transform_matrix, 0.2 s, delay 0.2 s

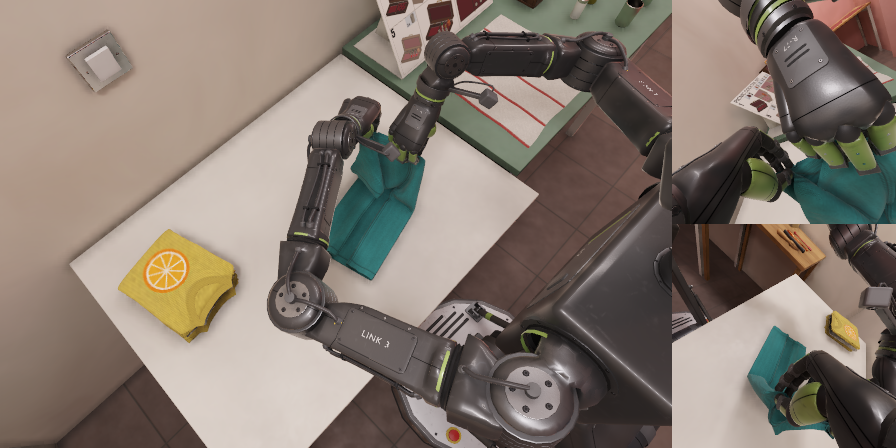R 457 -73 174, 3 -18 -98, -15 97 -19, 0, tips 16 43 122, 21 57 125, 4 56 125, -13 53 122, -27 54 110. L 569 -39 174, 11 -25 -96, -42 87 -27, 0, tips 16 -45 122, 21 -58 125, 4 -57 125, -13 -54 122, -28 -56 109. Base. Camera 168 379 942, 34 -25 -91, -67 -74 -4
right matrix: -0.988 -0.155 0.027 0.457 -0.157 0.970 -0.184 -0.073 0.003 -0.186 -0.983 0.174; gripper: 0.000; thumb: 0.016 0.043 0.122; index: 0.021 0.057 0.125; middle: 0.004 0.056 0.125; ring: -0.013 0.053 0.122; little: -0.027 0.054 0.110
left matrix: -0.901 -0.419 0.110 0.569 -0.433 0.867 -0.248 -0.039 0.009 -0.271 -0.962 0.174; gripper: 0.000; thumb: 0.016 -0.045 0.122; index: 0.021 -0.058 0.125; middle: 0.004 -0.057 0.125; ring: -0.013 -0.054 0.122; little: -0.028 -0.056 0.109
base: 0.000 0.000 0.000

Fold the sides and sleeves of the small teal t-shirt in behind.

right matrix: -0.993 -0.116 0.009 0.471 -0.116 0.985 -0.126 -0.118 0.006 -0.126 -0.992 0.155; thumb: 0.017 0.056 0.117; index: 0.020 0.048 0.122; middle: 0.005 0.052 0.123
left matrix: -0.879 -0.466 0.097 0.583 -0.476 0.859 -0.189 -0.088 0.005 -0.212 -0.977 0.154; thumb: 0.017 -0.053 0.118; index: 0.021 -0.051 0.123; middle: 0.004 -0.054 0.124
